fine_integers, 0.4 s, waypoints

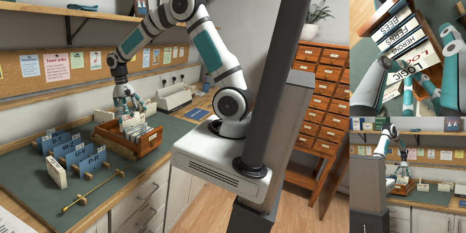R 546 -27 991, -26 -5 -96, 96 2 -26, 15, tips 0 -17 146, 89 -29 145, 8 13 145, -8 13 145, -89 -29 145. Base. Camera -109 714 1410, 44 -81 -39, -85 -51 10
54577,-2658,99079,-20683,-21281,3325,1488,0,-1684,14551,8892,-2883,14509,783,1256,14531,-768,1252,14535,-8933,-2855,14477,0,0,0

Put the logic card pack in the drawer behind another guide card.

54444,-2717,97635,-20624,-21217,3414,58,0,1144,12459,8877,-2928,14470,482,-1143,13132,-469,-1148,13135,-8992,-2916,14499,-11,-4,0
